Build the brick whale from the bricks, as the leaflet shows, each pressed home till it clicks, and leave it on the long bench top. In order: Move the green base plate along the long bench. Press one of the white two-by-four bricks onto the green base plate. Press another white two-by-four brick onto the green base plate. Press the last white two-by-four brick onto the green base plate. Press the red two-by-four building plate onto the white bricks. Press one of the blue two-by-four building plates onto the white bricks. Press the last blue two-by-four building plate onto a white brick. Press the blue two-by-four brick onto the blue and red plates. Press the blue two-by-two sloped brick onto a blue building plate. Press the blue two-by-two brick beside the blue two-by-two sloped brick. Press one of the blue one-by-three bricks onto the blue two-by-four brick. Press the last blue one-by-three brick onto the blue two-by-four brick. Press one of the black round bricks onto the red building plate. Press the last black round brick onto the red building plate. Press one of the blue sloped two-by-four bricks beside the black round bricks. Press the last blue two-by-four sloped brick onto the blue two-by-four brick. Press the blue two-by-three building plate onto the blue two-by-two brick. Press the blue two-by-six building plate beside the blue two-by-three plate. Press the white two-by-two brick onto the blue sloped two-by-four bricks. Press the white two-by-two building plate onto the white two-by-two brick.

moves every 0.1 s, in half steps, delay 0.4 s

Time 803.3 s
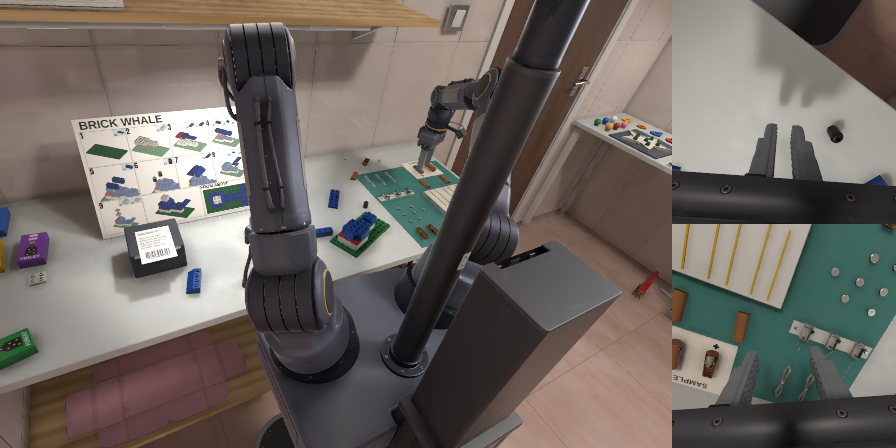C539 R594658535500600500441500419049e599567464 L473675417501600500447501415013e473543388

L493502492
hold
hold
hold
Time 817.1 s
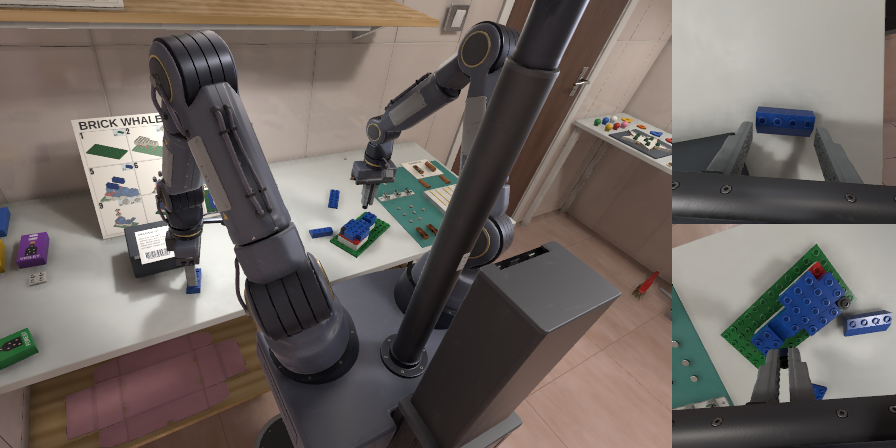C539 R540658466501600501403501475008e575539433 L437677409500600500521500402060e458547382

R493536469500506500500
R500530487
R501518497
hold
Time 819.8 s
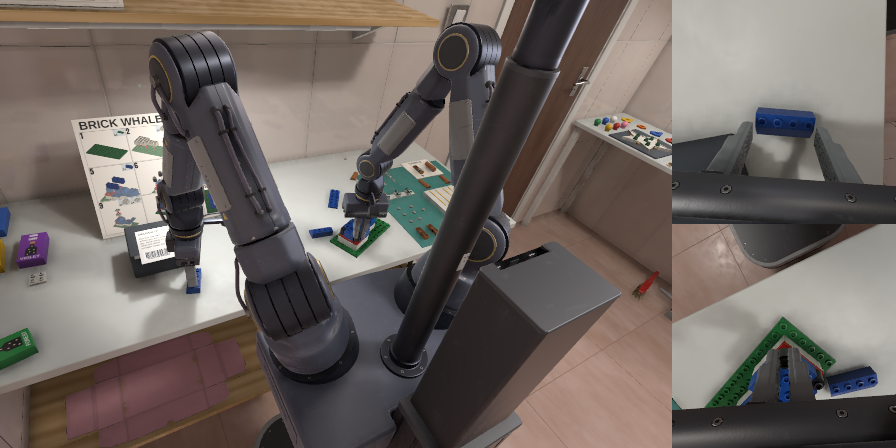C539 R537671451500600500401501484008e563541432 L437678409500600500522500402060e457548383

R502510499 L501504497
R502512499
R502516499
R502518499
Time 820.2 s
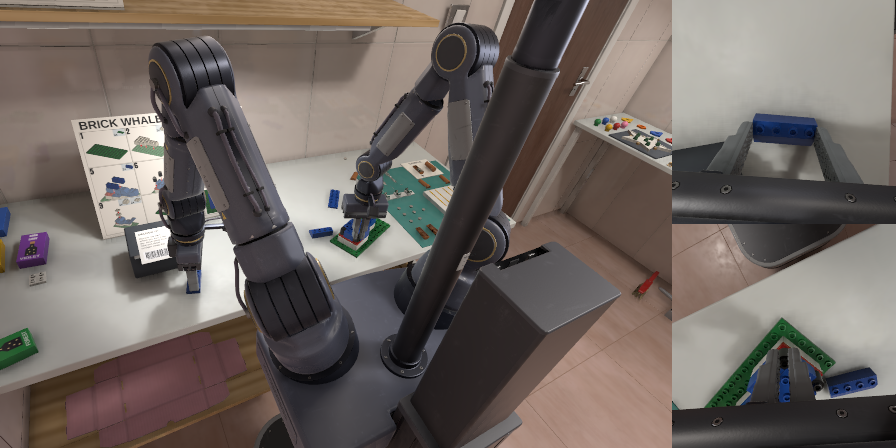C539 R536672451500600501401501484008e562541432 L438681409500600500521500402060e456550385

hold
hold
R502508499
R502500499
R502496499
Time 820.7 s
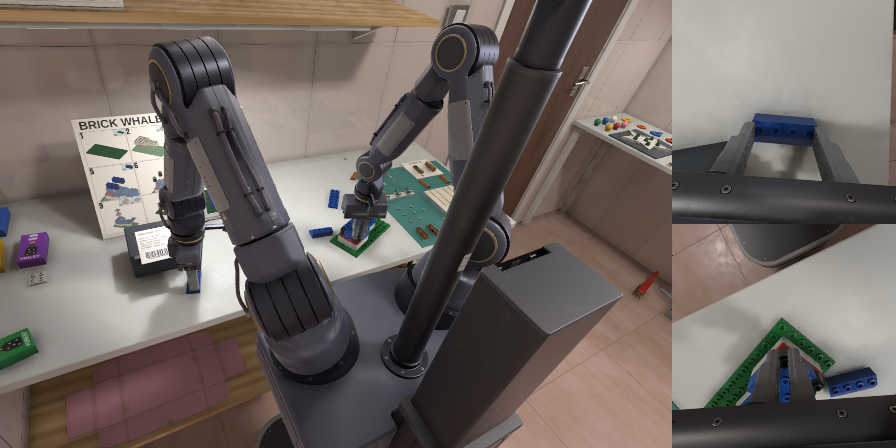C539 R536672451500600501401501484008e561542432 L438681409500600500521500402056e456550385

R502494499
R502494499
hold
hold
hold
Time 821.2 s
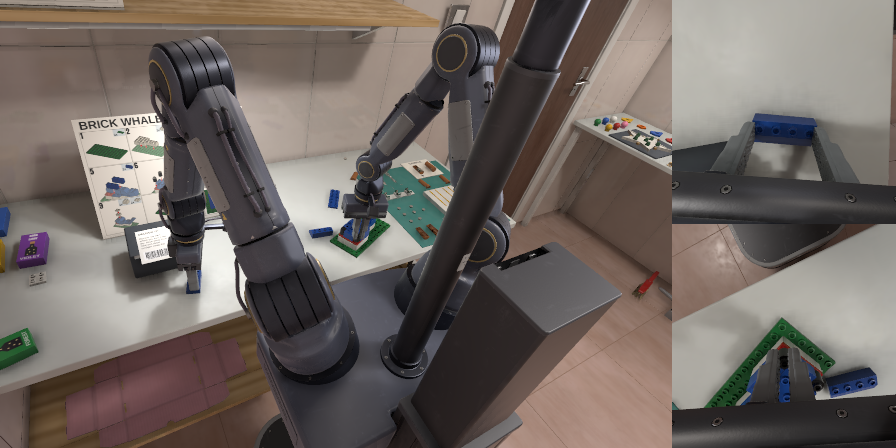C539 R536672451501600500401501484008e562541432 L438681409500600500521500402056e456550384

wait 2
R502502499
R502506499
R502508499
R501508497
R501506497
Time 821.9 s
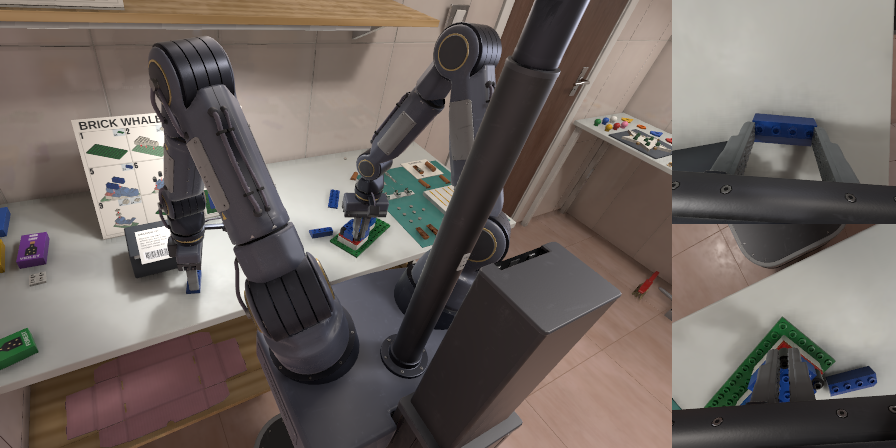C539 R537671451500600500401501484008e563541432 L438681409500600500521500402056e456550385

R501508497
R501508497
R501510497
hold
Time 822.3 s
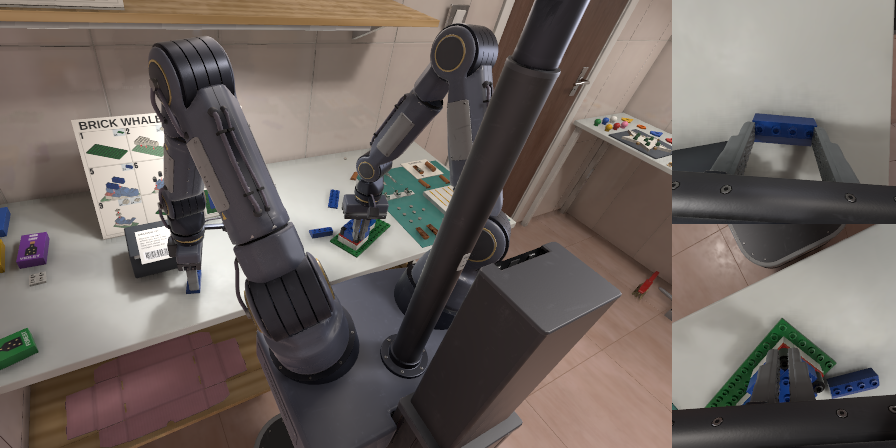C539 R537673451500600501401501484008e561542433 L438681409500600500521500402056e456550385

hold
R501504497498500501510 L502486499
R501498497498500501509 L504466501
R501496497 L519448506500496500500
L538444518500490500500
R502496499 L570452534500486500500
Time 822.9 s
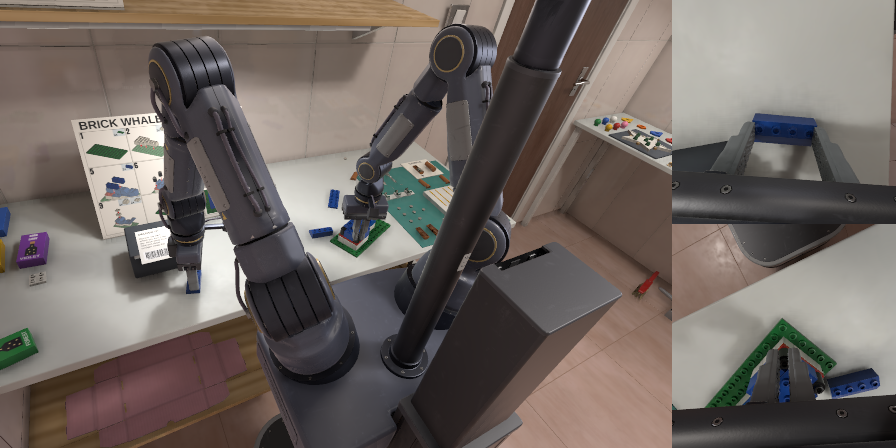C539 R537673451500600501401500484008e562542433 L438681409500600500521500402056e456549384

R502494499 L596466548500482500500
R506478500 L614476557500478500500
R516460498 L619482559500474500500
R545454494 L621484558500474500500
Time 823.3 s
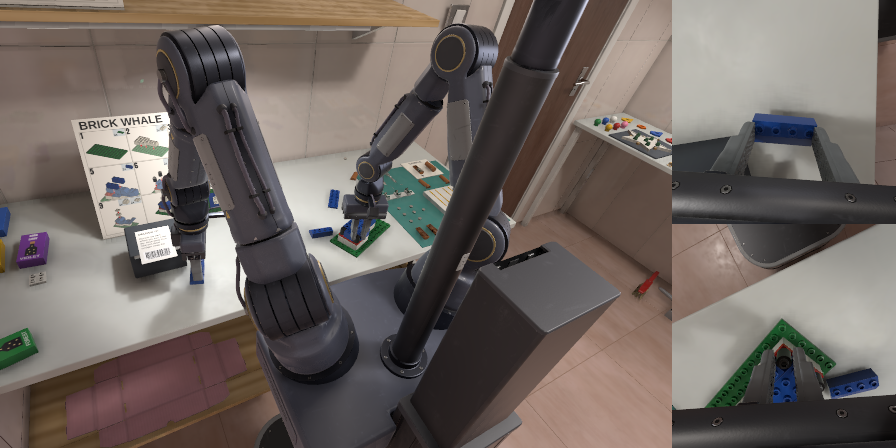C539 R537672451500600500401500484017e562542433 L443671411500600500526500403056e465543380

R574458492 L622484560500472500500
R601470491 L620484561502470499500
R619480489 L619484559502470499500
R626486489 L617484558502472499500
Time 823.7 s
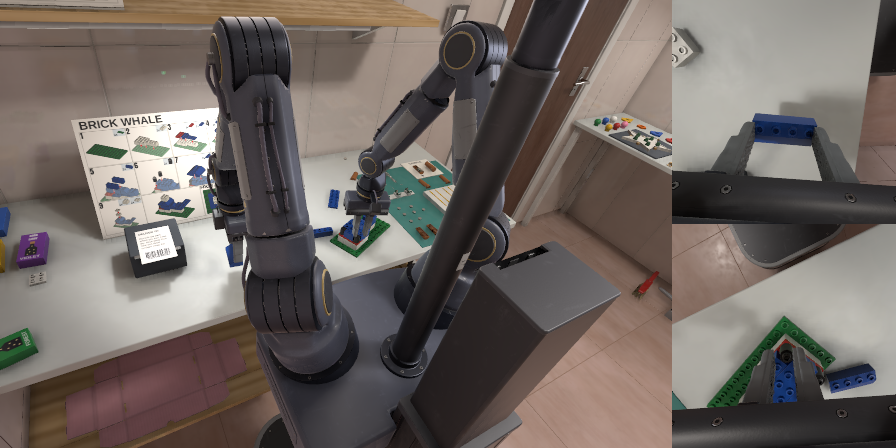C539 R539667451500600500401500484017e570538429 L466666424500600500542500409056e483540386

R626488489 L620484561500472500500
R617490490 L619484559499472498500e576522515
R603490491 L614484557501474497500
R582490492 L609486554502478499500
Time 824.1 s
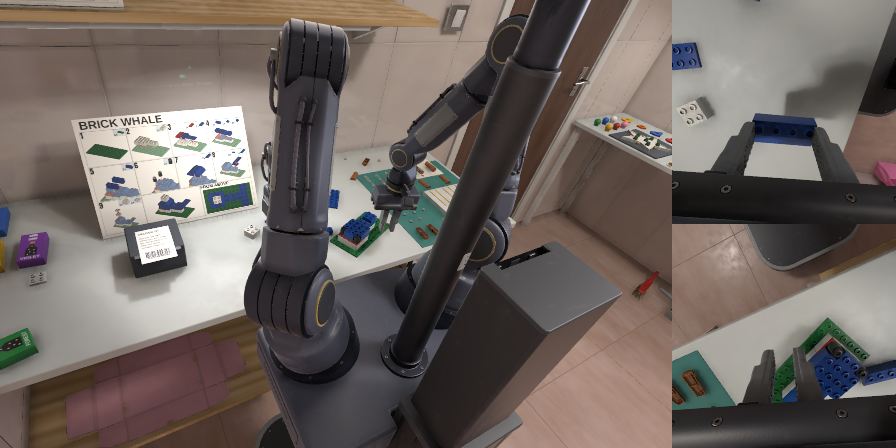C539 R564661449499600500401499484017e591534422 L494662438500600500562500421056e503542391

R566492493 L601492551502480499500
R547496496 L583504542502484499500
R531496497 L565516532502488499500
R514498497 L539524520
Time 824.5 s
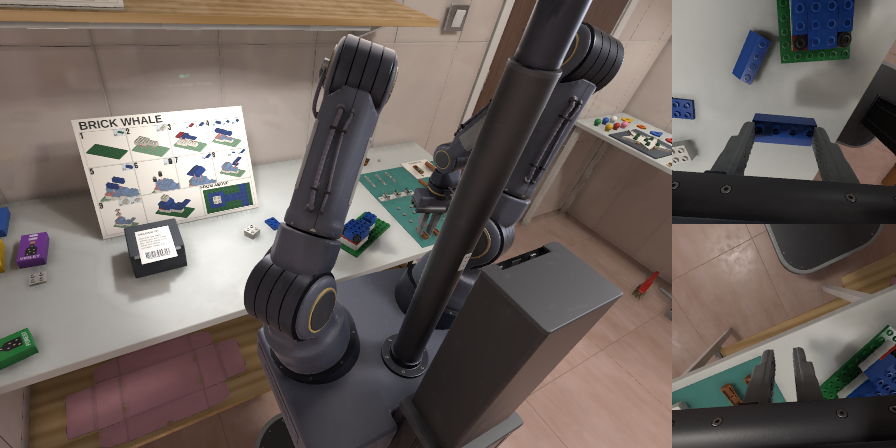C539 R584659448499600500401499484017e608534411 L516660449500600500574500433056e519547394

L518526508499496498500
L503518501
L499508498
hold
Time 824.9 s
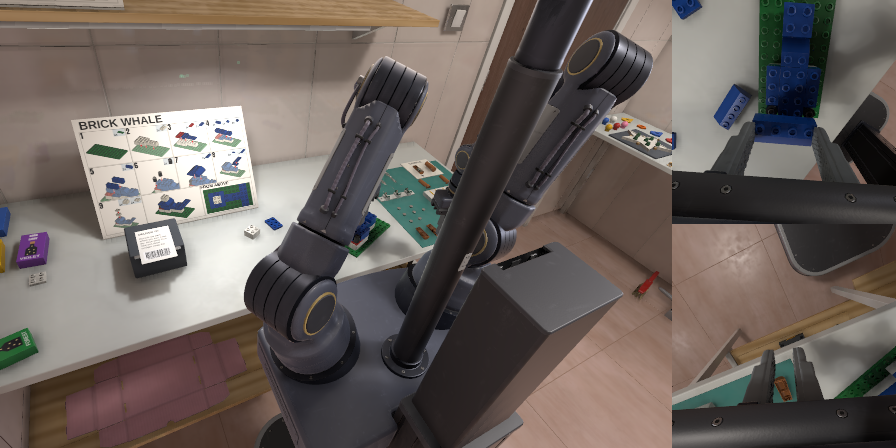C539 R593658447500600500401500484017e611534407 L532661458500600500581501441056e529554397

L501500496
hold
hold
hold
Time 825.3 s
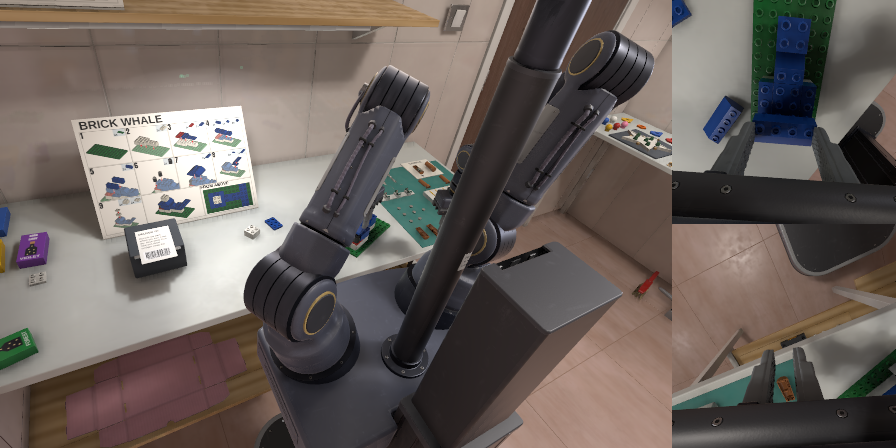C539 R593658447500600500401500484017e611534408 L533665459500600500581500442056e529556399

hold
hold
L497498497
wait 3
L499504498500500500505
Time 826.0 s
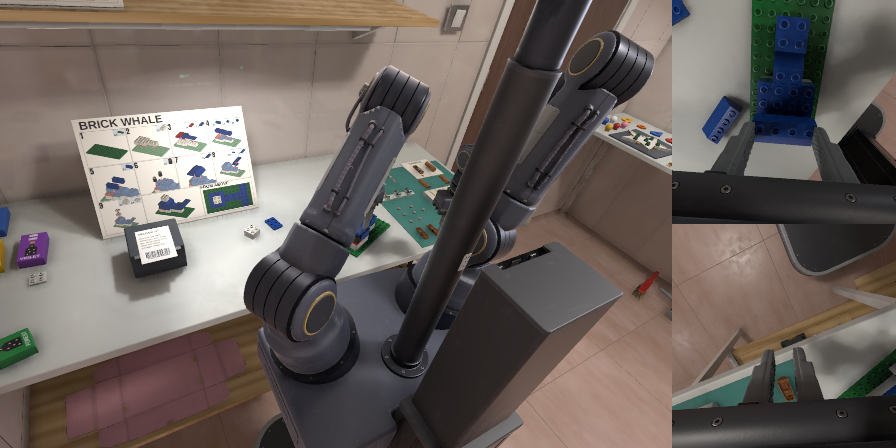C539 R593658447500600500401500484017e611534408 L533665458500600500581500442056e529556399

L500508500
L500510500
L499508498
L499508496
L499510496
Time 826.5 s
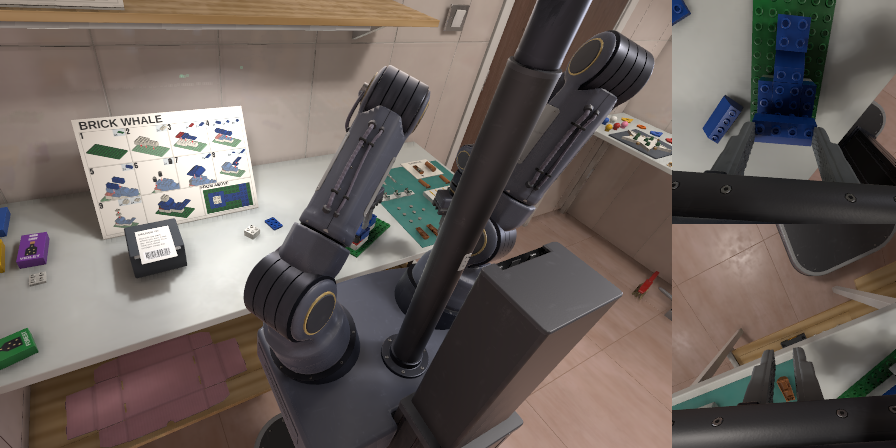C539 R593658447500600500401500484017e611534408 L533666459500600500581500442056e529556399

L499510498
R499498498 L499514496
L499518496
L499522496
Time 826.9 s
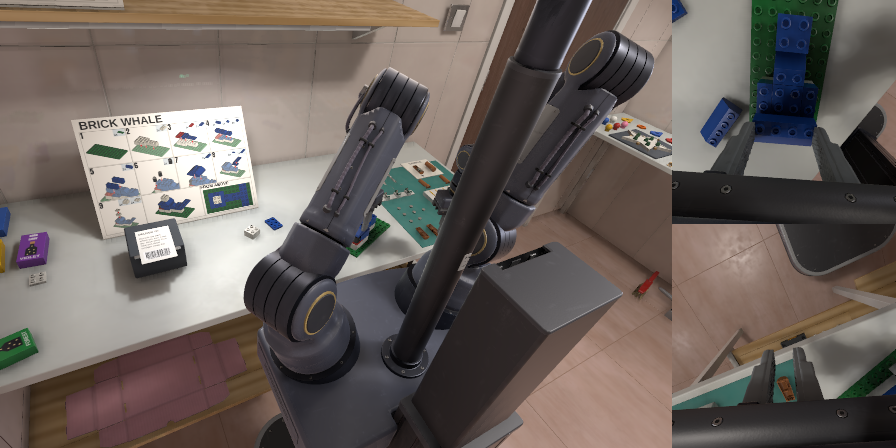C539 R593658447500600500401500484017e611534408 L533667459500600500581500442056e529557400

R497498499 L498524494500500500500
L498524494
L498528494
L498532494
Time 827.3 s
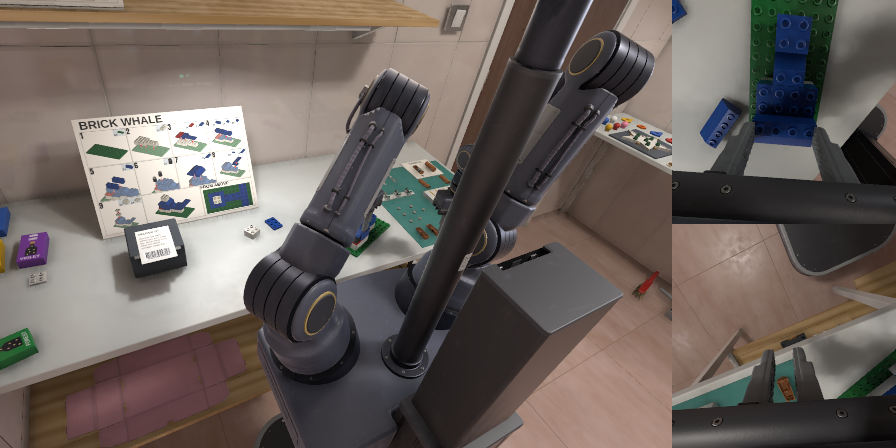C539 R593658447500600500401500484017e611534408 L533668459500600500581500442056e529557400

hold
hold
L498536494
L498538494
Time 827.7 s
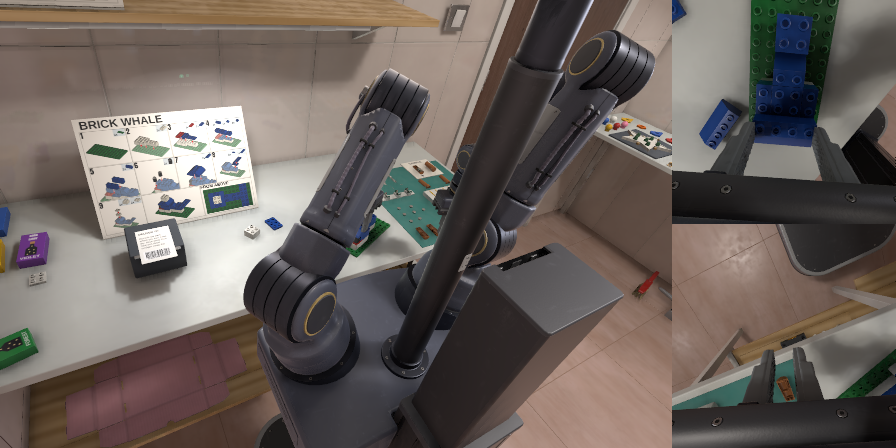C539 R593658447500600500401500484017e611534408 L533668459500600501581500442056e529557400

L498540494
L498542494
hold
hold
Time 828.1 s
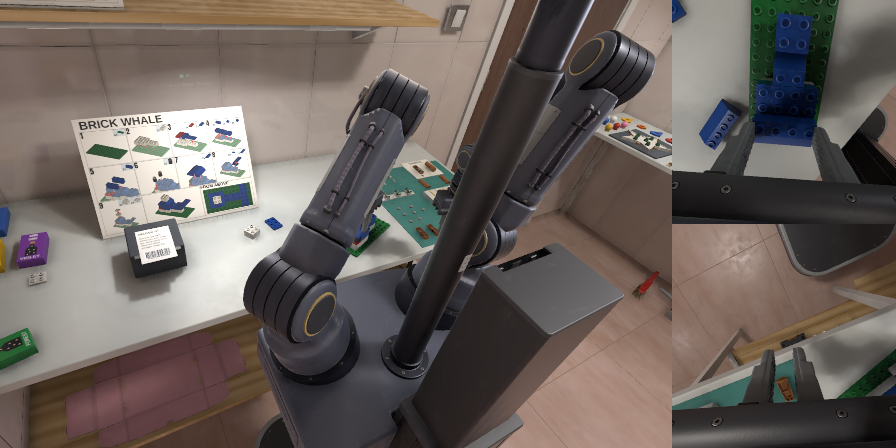C539 R593658447500600500401500484017e611534408 L533668459501600501581500442056e529557400

L499520496498500501510
L499502496498500501509
L499496498
hold
L499496496
L499494496500502500500
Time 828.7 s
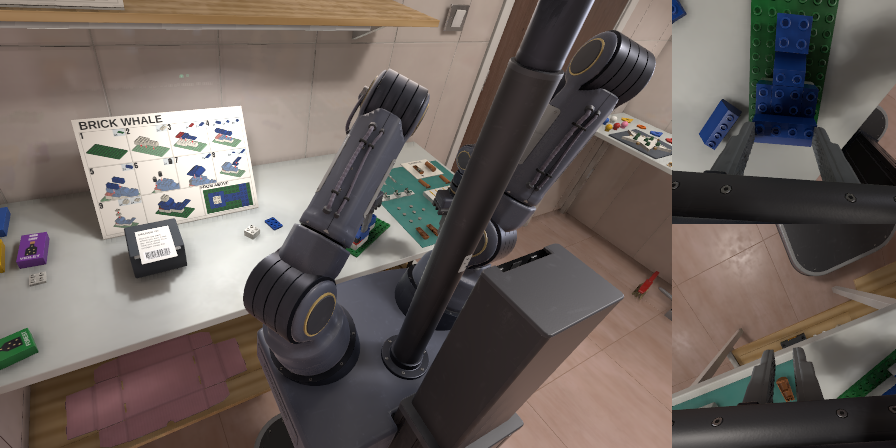C539 R593658447500600500401500484017e611534408 L533668459500600501581500442056e529557400

L497480499500514500500
L494470500500530500500
L484468502500548500500
L474478505500560500495
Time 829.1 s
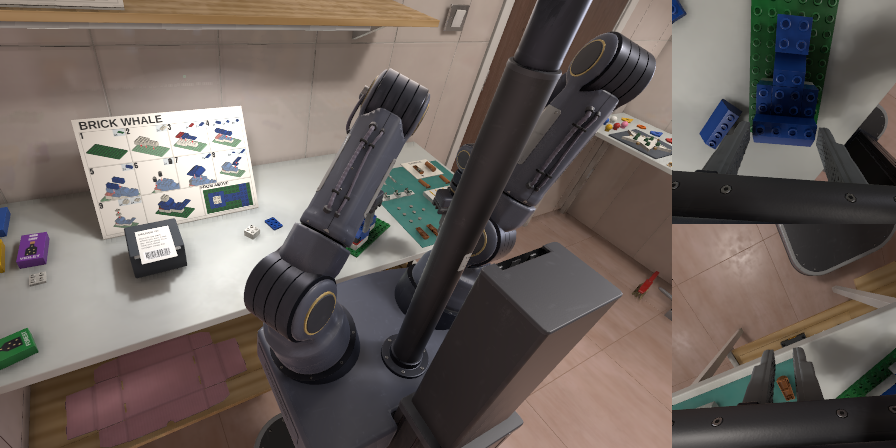C539 R593658447500600500401500484017e611534407 L533668459500600500581500442065e529557400

L470490506500564500500
L469500507500566500500
L470504506500566500500
L472508506500566500500
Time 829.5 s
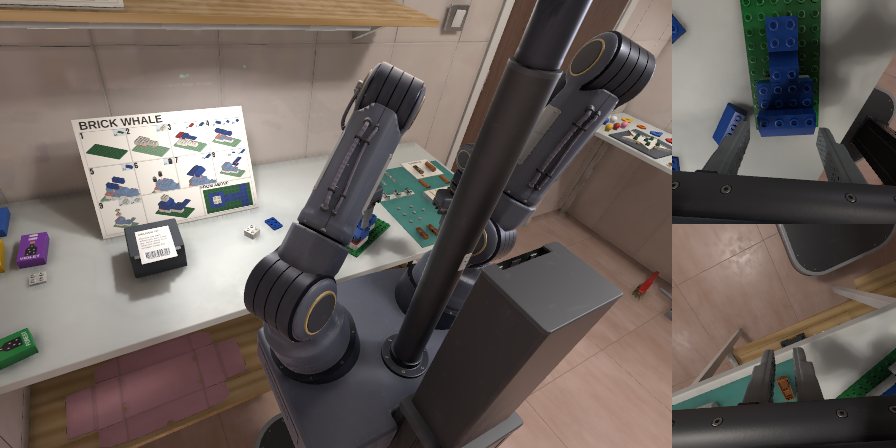C539 R593658447500600500401500484017e611534407 L531662459500600500564500423065e523553399

L472510506500566500500
L475510507500566500500
L475510507502568499500
L474512505502568499500
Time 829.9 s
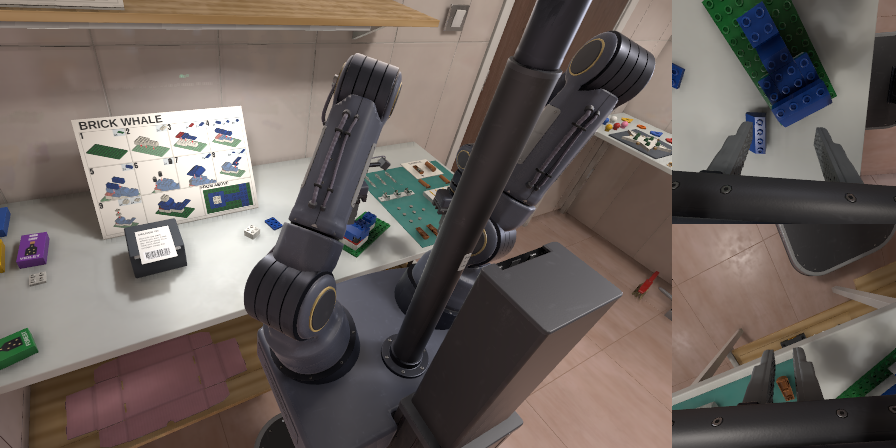C539 R593658447500600500401500484017e611534407 L525662461500600500521500402060e515553403

L474514505500566500500
L476516504500566500500
L478520504500566500500
L478524504500566500500
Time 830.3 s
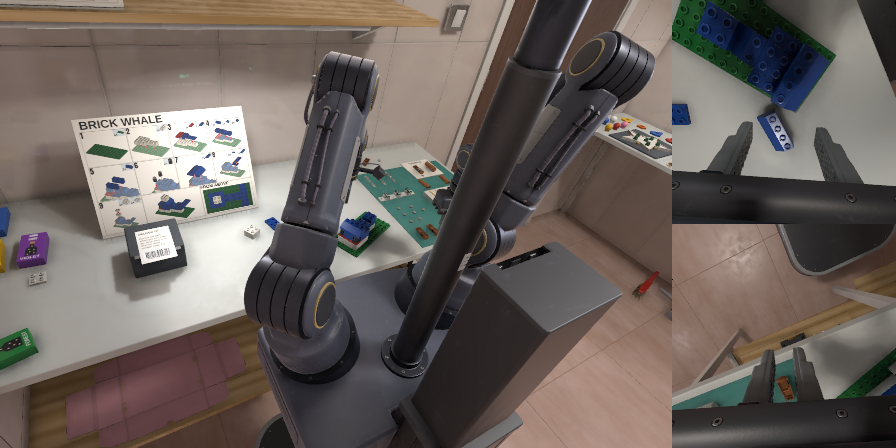C539 R593658447500600500401500484017e611534407 L519665463500600500467500406060e506554406

L481526505500564500500
L486528503500556500500
L489526500500544500500
L495520498500530500500
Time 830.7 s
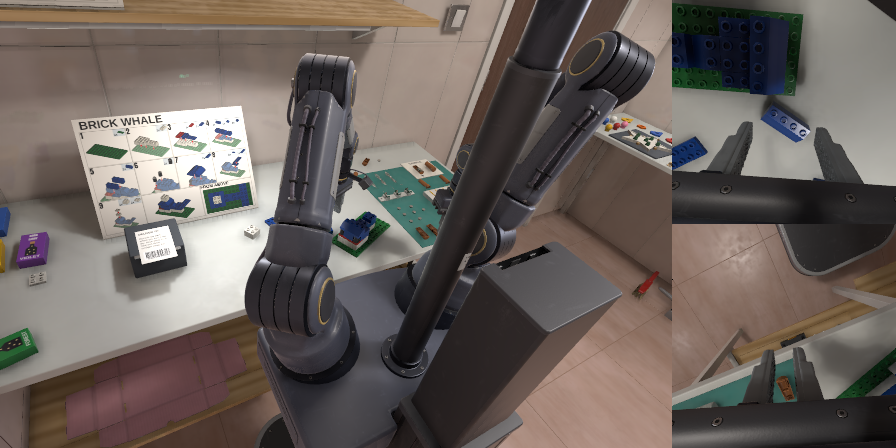C539 R593658447500600500401500484017e611534407 L515669464500600500431500428060e499557409

L497510499500516500500
L499504498500508500500
hold
hold
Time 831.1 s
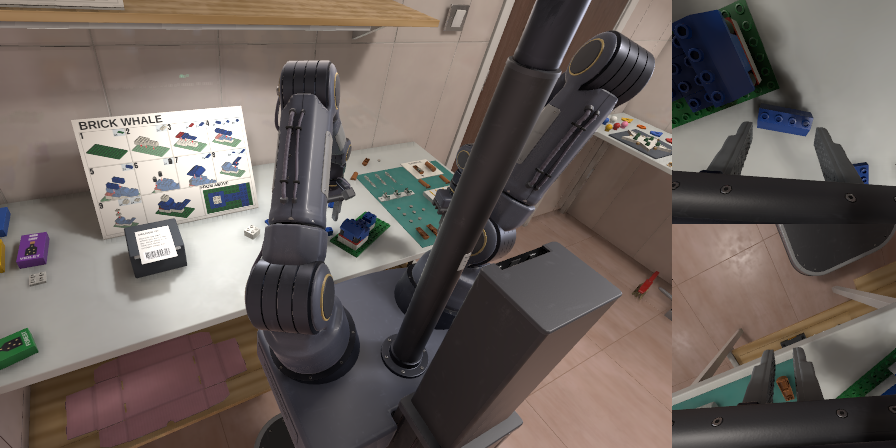C539 R593658447500600500401500484017e611534407 L512674465500600500410500457060e494561412

hold
L499510496
L499520496
L499524498
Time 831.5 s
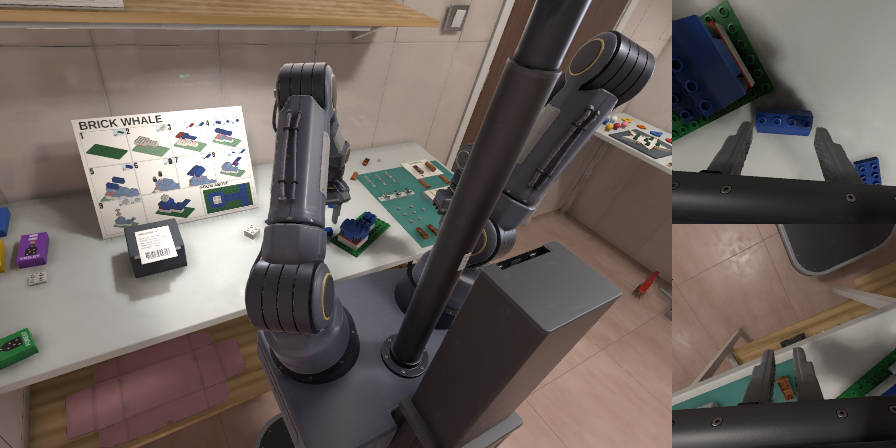C539 R593658447500600500401500484017e611534407 L512675465500600500407500463060e494561413

L500520500
L499516498
L499508496
hold
L499502498500500500483
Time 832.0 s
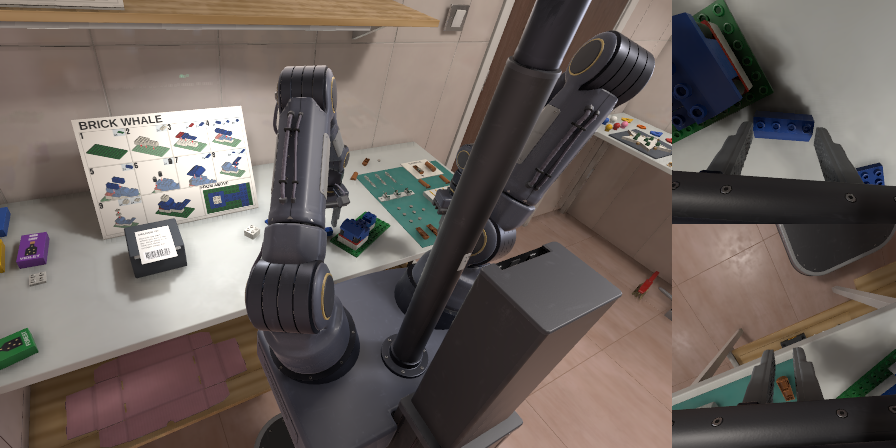C539 R593658447500600500401500484017e611534407 L512679465500600499407500463060e495564415

hold
hold
hold
hold
hold
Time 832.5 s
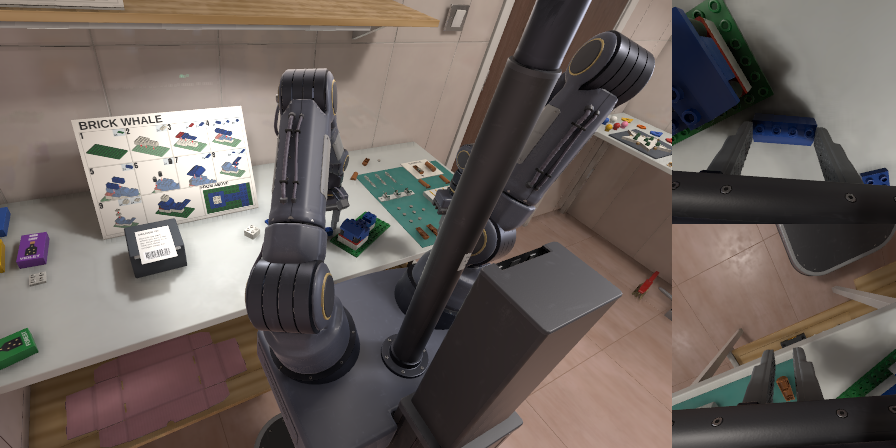C539 R593658447500600500401500484017e611534408 L512681465500600500407500463060e495564415

L499502496
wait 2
L499484496
L499462496500504500500
L503430497502522499500
L508410497500540500500
L516398498500554500500
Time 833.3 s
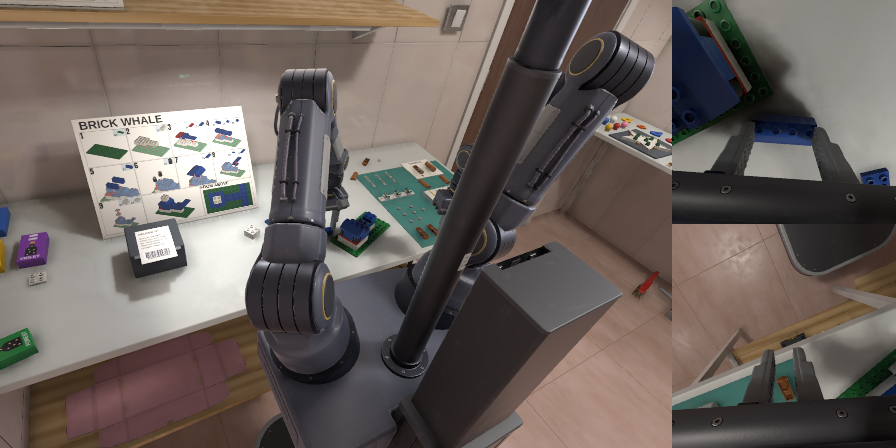C539 R593658447500600500401500484017e611534408 L512680465500600499407500463056e495564415

L526404497500562500500
L545422494500562500500
L562440495500562500500
L576474494500560500500
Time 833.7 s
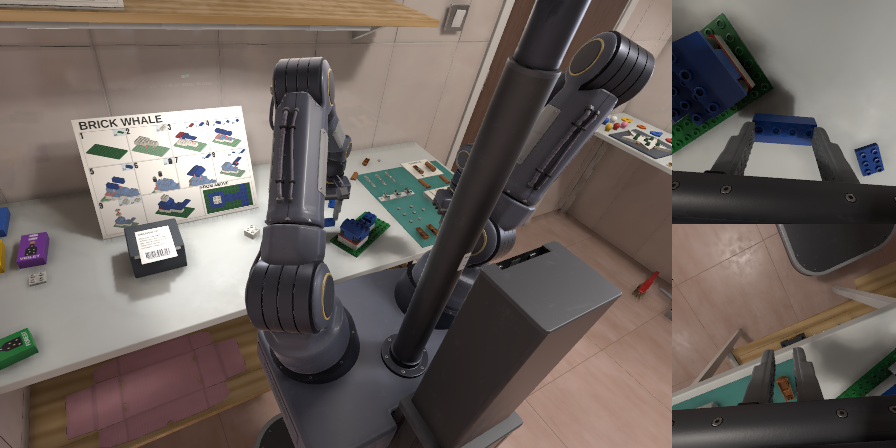C539 R593658447500600500401500484017e611534407 L514663465500600500401500487056e491556408

L582502492500556500500
L569528492500548500500
L547542496500536500500e517530528
L524544496500524500500
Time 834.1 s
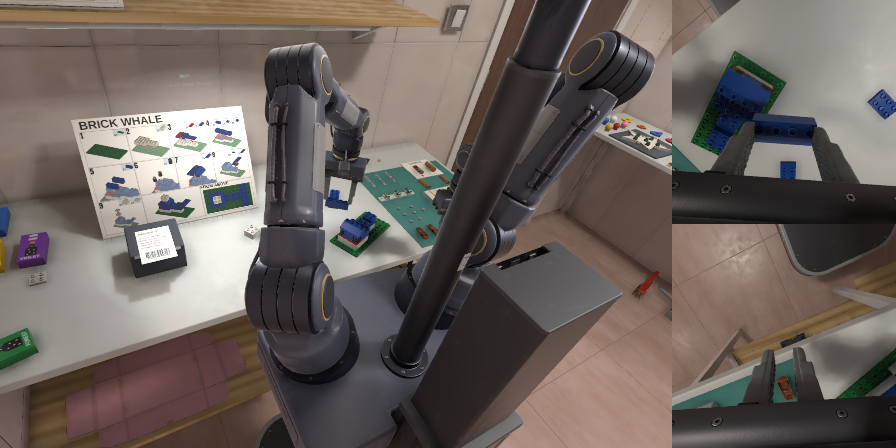C539 R593658447500600500401500484017e611534407 L524651465500600500404500526056e493553405

L508536497500512500500
L499520498502506499500
L499508498
hold
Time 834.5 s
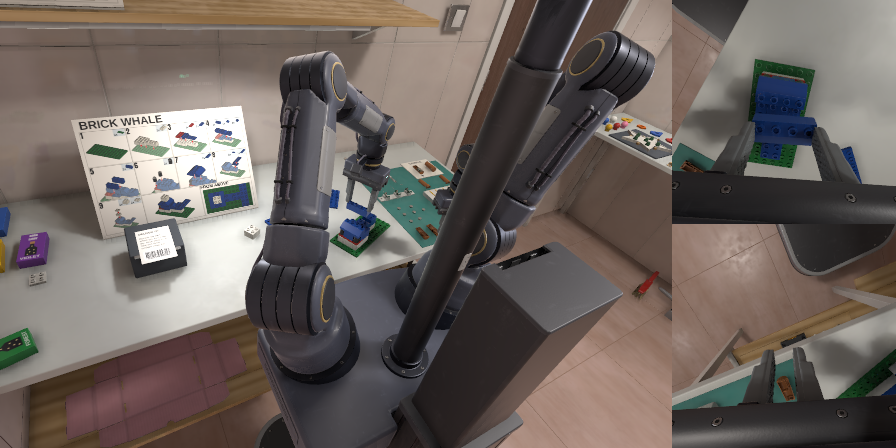C539 R593658447500600500401500484017e611534408 L537657464500600499417500556056e497558410

hold
hold
L499504496500500500505
L497510497
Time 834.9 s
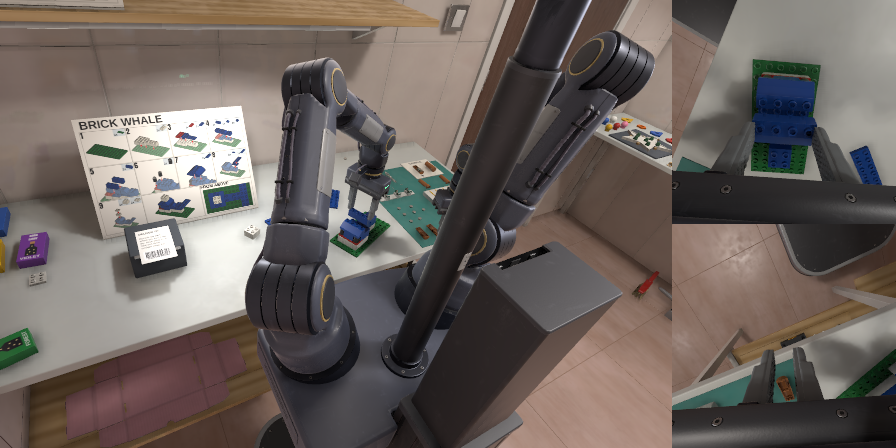C539 R593658447500600500401500484017e611534407 L537661464500600500419500559056e497560412

L497516497
L499518496
L499516496
L499512496
L499510496
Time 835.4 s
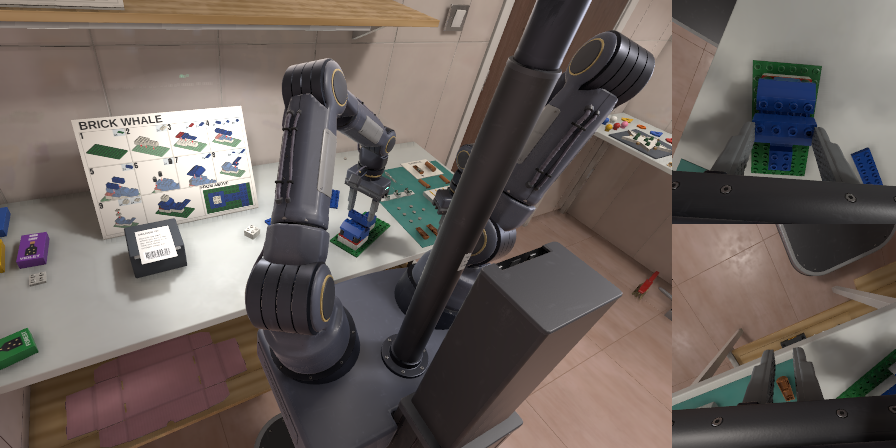C539 R593658447500600500401500484017e611534408 L537663464500600500419500559056e497560412

L499510496
L499508498
L499508498
L499512498
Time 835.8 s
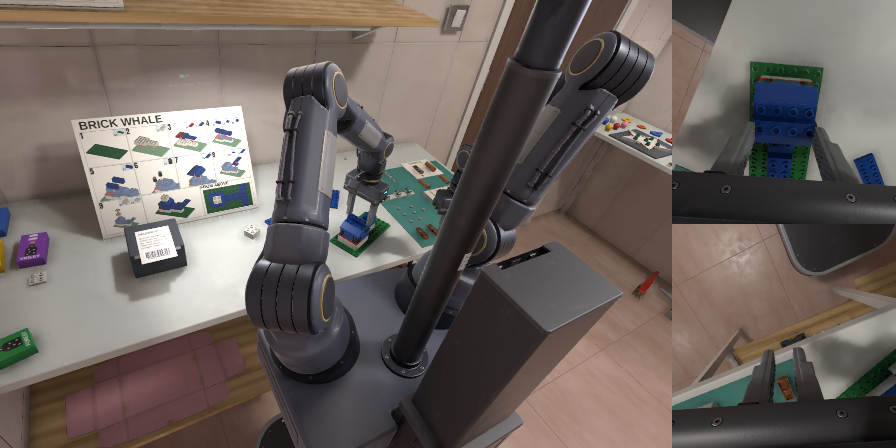C539 R593658447500600500401500484017e611534408 L537666464500600500419500559056e498562413

L499516496
L499520496
L499522496
L499526496
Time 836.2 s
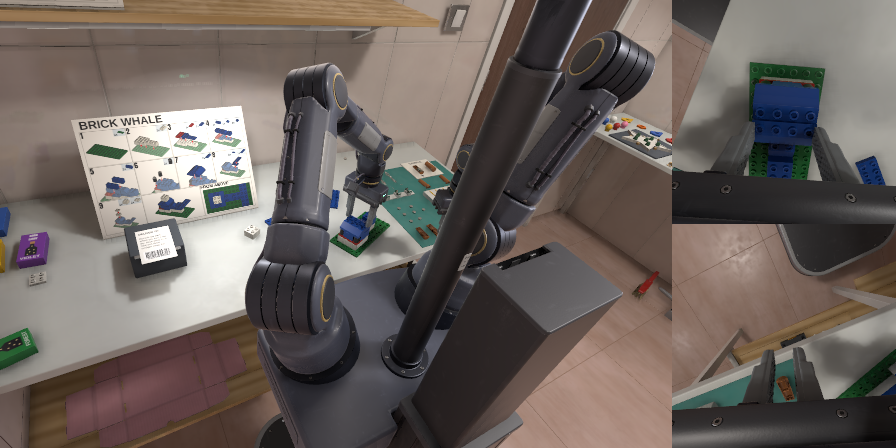C539 R593658447500600500401500484017e611534408 L537667463500600500419500559056e498562414

L499526496
L499530496
L499534496
hold
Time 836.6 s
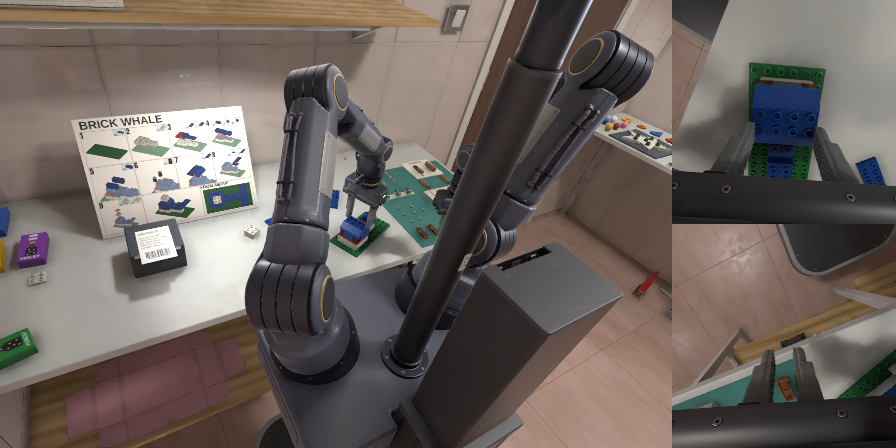C539 R593658447500600500401500484017e611534408 L537668463500600500419500559056e498562414

hold
L499516496498500501510
L499500496498500501509
L499496498500500500500
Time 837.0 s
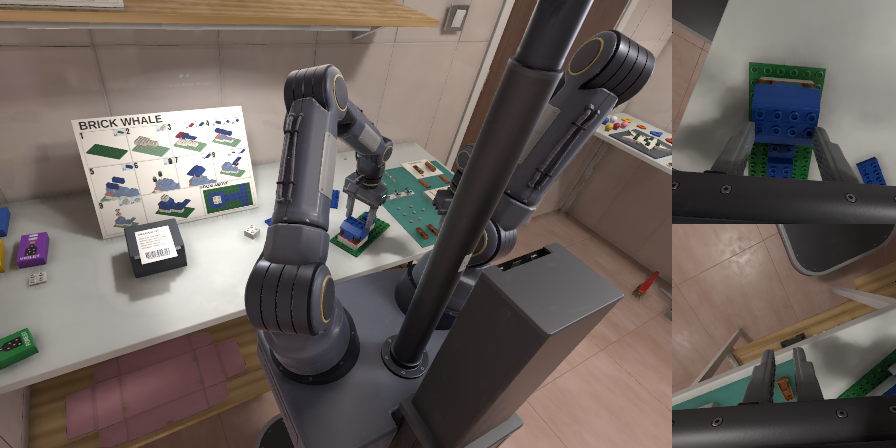C539 R593658447500600500401500484017e611534408 L537668464500600500419500559056e498563414

hold
L499496496
L499492496
L493476498500494500500
L485464499500486500463
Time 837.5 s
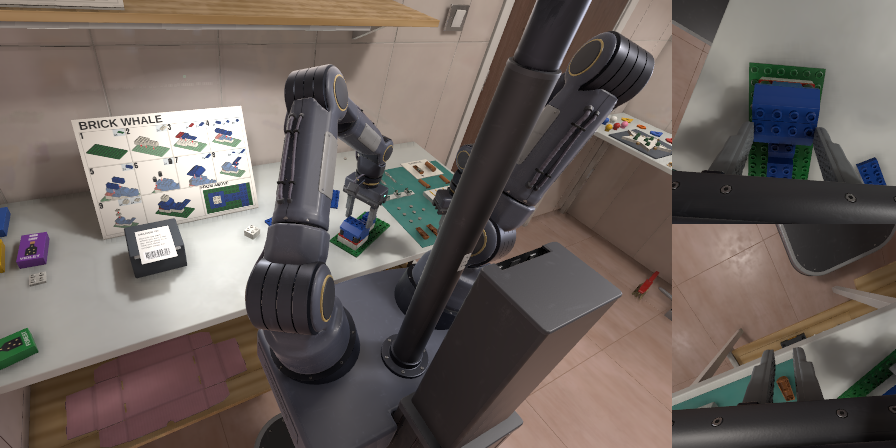C539 R593658447500600500401500484017e611534407 L537668464500600500419500559065e498563414

L460466502502472499500
L434480505500460500500
L411498507500448500500
L405512509500440500500
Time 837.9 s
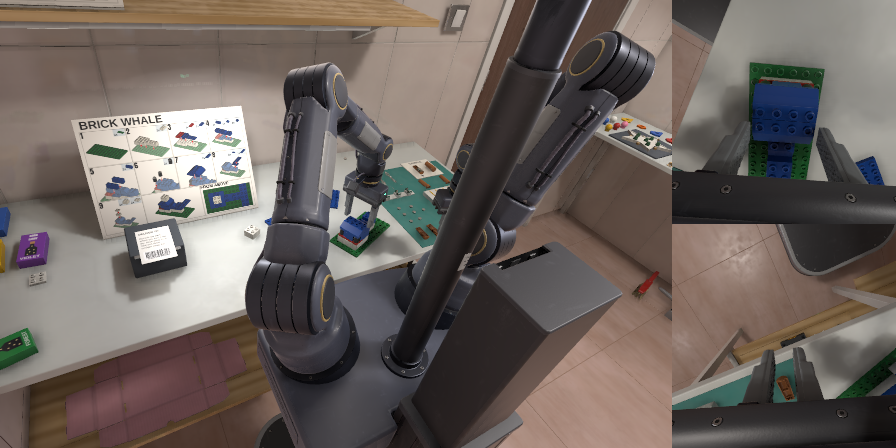C539 R593658447500600500401500484017e611534407 L536665464500600499418500557059e497560412

L405520509500434500500
L409520507500432500500
L409520507500432500500
L411518507500434500500
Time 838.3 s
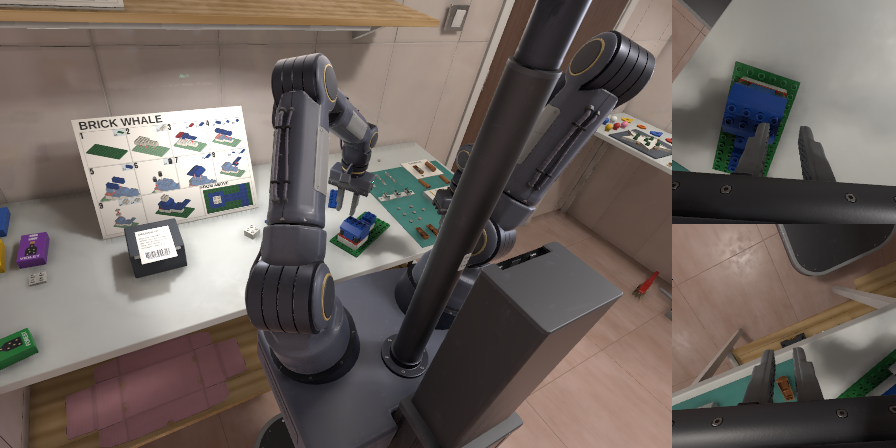C539 R593658447500600500401500484017e611534407 L521662465500600500404500528028e490557409

L407520508502436499500
L409522507503440501500
L414526508501446502500
L427528505500456500500
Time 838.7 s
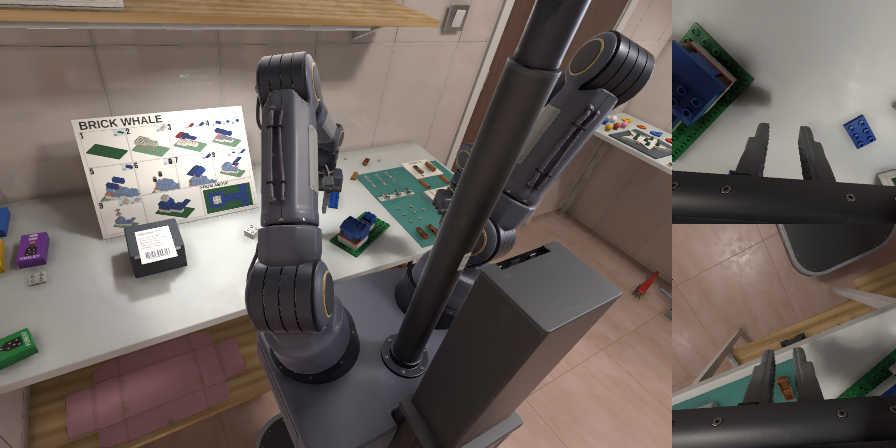C539 R593658447500600500401500484017e611534407 L499667467500600499404500472028e484558409

L450528503500470500500
L472526499500482500500
L487516500500490500500
hold
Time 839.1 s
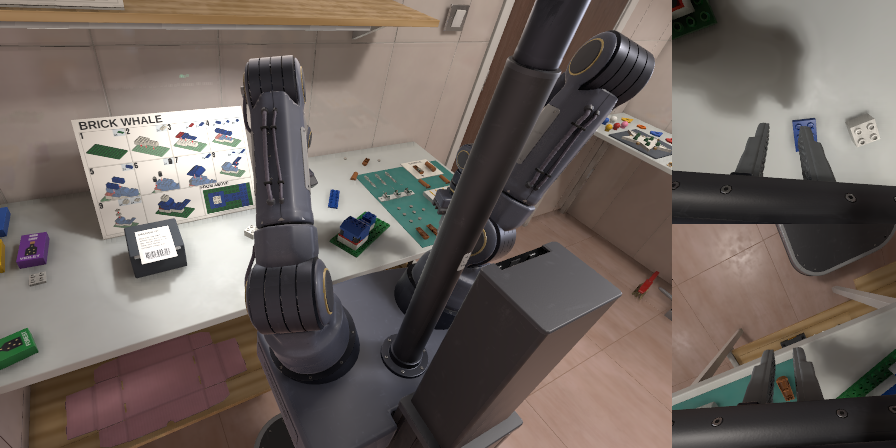C539 R593658447500600500401500484017e611534407 L482673469500600500422500438028e479561411

L499500498
hold
L499500498
hold
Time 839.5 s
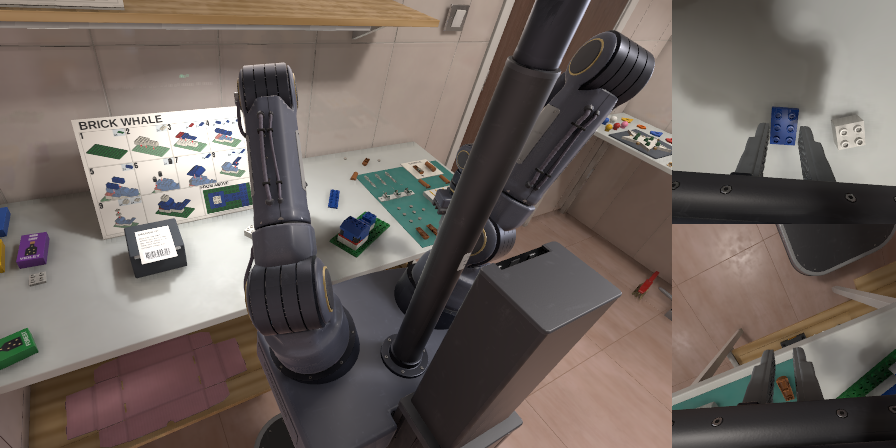C539 R593658447500600500401500484017e611534407 L478676470500600500428500431028e478564412

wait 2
L501506497
L501516497
L499524496
L499524496
L499524498
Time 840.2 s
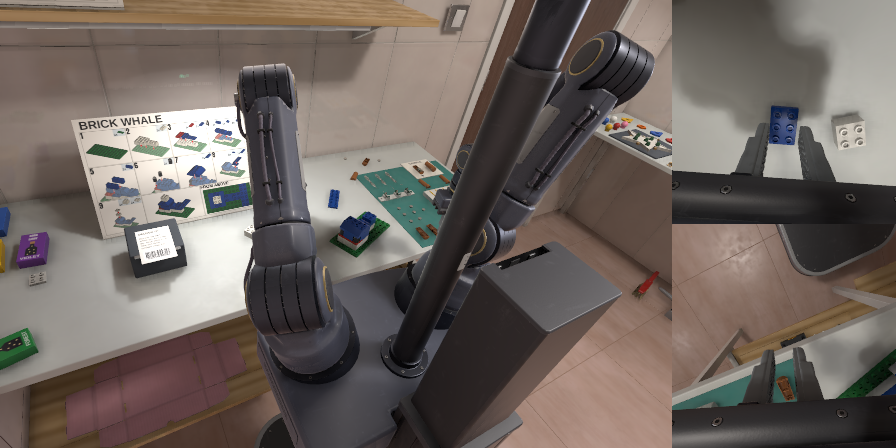C539 R593658447500600500401500484017e611534407 L478677470500600500428500431028e478564413

L499520498
L499512498
L499508498
hold
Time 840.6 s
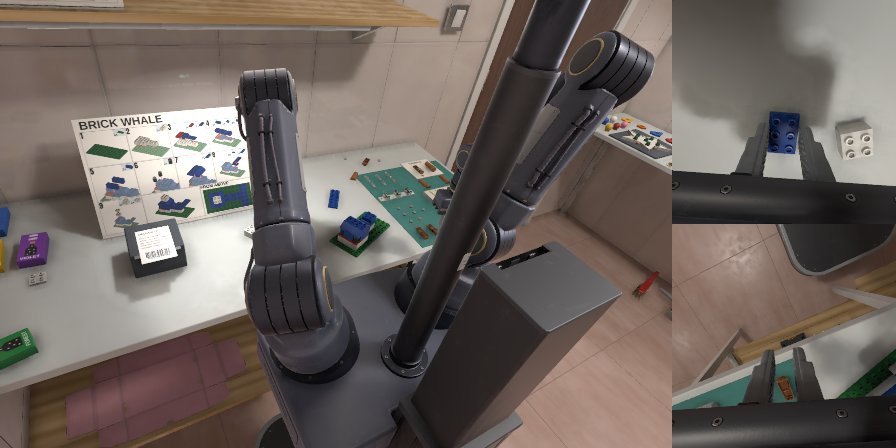C539 R593658447500600500401500484017e611534407 L478683469500600500428500431028e478567415

L499502498500500500483
hold
hold
hold
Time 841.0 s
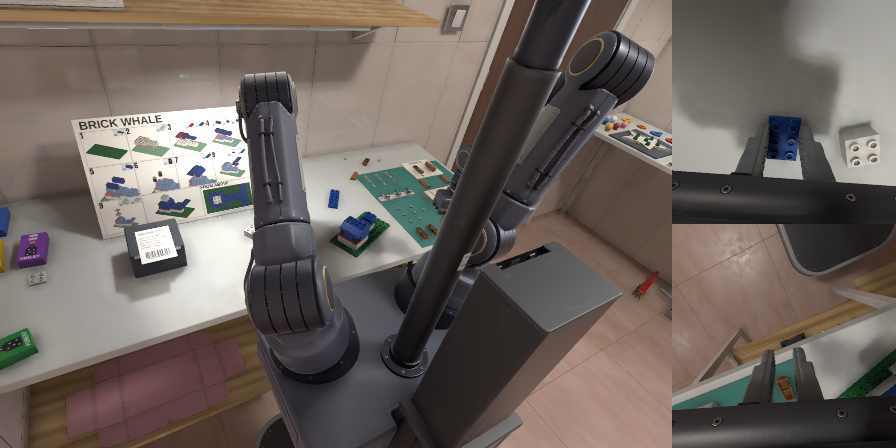C539 R593658447500600500401500484017e611534407 L478684469500600500428500431028e478569416

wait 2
L499484498
L503466497500504500500
L521446499502514499500
L543438501500526500500
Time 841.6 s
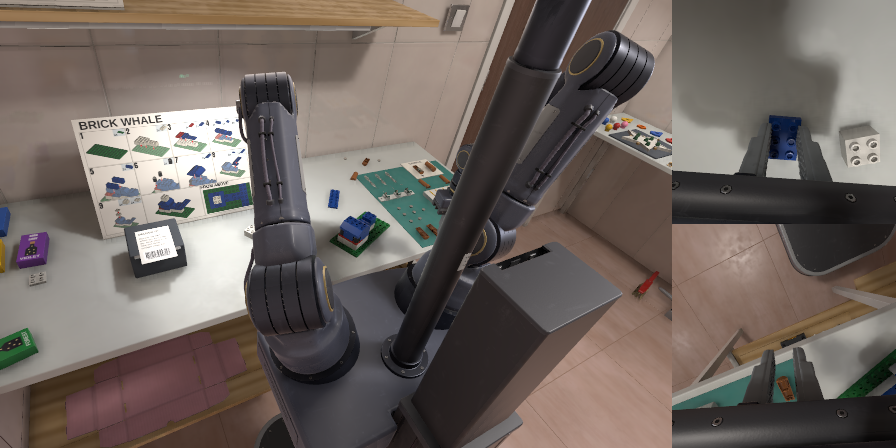C539 R593658447500600500401500484017e611534408 L478684470500600500428500431024e478569416

L573444508501542502500
L599456509500554500500
L612466511500564500500
L610472509500564500500
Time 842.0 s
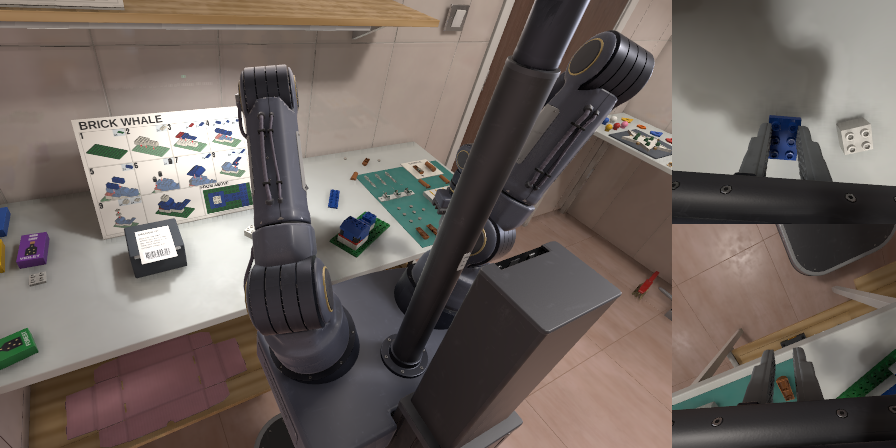C539 R593658447500600500401500484017e611534407 L482674470500600500421500438024e479563412

L607474508500564500500
L605474509500566500500
L608474510500568500500
L610476509499566498500
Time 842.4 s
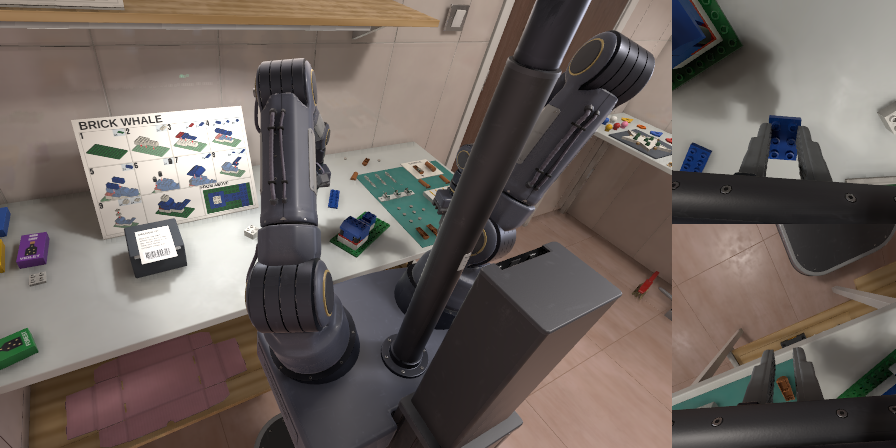C539 R593658447500600500401500484017e611534407 L507666473500600500402500483024e488561412

L605482509499558498500
L601492508502552499500
L585510506502542499500
L563526505500532500500
